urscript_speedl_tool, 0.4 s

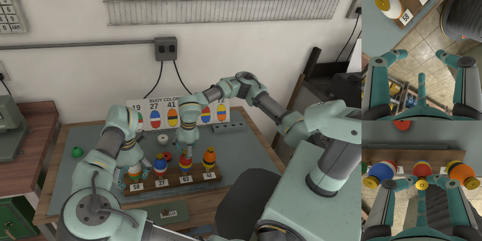R 44 702 648, -1 100 0, 95 1 -30, 21, tips 0 -18 145, 16 10 145, -16 9 145. L -146 623 464, 0 100 -1, 100 0 2, 67, tips 0 41 147, 36 -21 146, -36 -21 146. Base. Camera 890, 2 63 77, 100 -3 0

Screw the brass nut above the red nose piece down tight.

speedl(in_tool([0.001, 0.000, 0.000, 0.00, 0.01, 2.00]), a=5) # right
rq_move(244) # right
set_thumb([0.000, -0.003, 0.003]) # right
set_index([0.005, 0.003, 0.003]) # right
set_middle([-0.003, 0.002, 0.005]) # right
speedl(in_tool([0.000, 0.000, 0.000, 0.00, 0.00, 0.00]), a=5) # left
rq_move(134) # left
set_thumb([0.000, 0.000, 0.000]) # left
set_index([0.000, 0.000, 0.000]) # left
set_middle([0.000, 0.000, 0.000]) # left
set_base([0.000, 0.000, 0.000])
